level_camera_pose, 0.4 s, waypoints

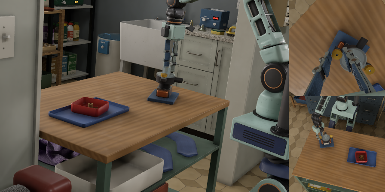R 152 454 2026, 0 100 0, 50 0 -86, 34. Base. Camera 1469, 3 28 96, 100 -10 0
R538614756500600500550500414034 B500500500

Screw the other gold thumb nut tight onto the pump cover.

R538614757500600500599500483034
